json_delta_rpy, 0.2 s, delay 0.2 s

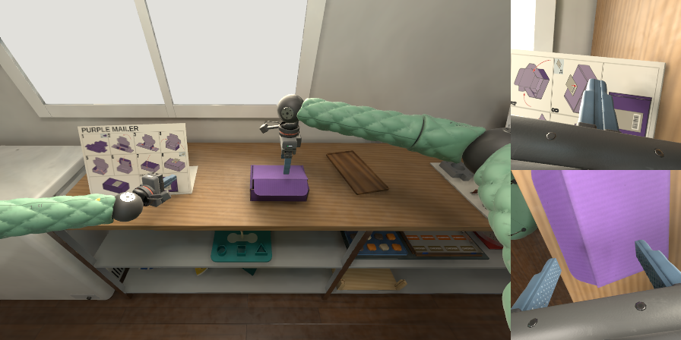R 745 -110 1003, -6 0 -100, 100 -2 -6, 91. L 727 325 942, 91 -31 -28, -26 9 -96, 0. Base. Head 0 40. Camera 149 4 1479, 76 0 -65, 0 -100 0

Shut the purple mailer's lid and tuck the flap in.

{"right": {"position": {"x": -16.1, "y": 0.7, "z": -10.7}, "rotation": {"roll": -0.1, "pitch": -7.9, "yaw": 0.0}}, "left": {"position": {"x": -1.7, "y": -48.1, "z": -1.5}, "rotation": {"roll": 0.4, "pitch": 0.8, "yaw": 0.0}}}
